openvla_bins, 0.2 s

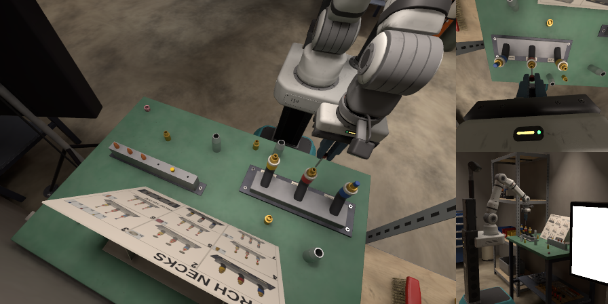R 216 3 465, -1 53 85, -97 -23 13, 10. Base. Camera 609, 1 -54 -84

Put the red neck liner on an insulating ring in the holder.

128 130 130 128 128 128 1 128 128 128
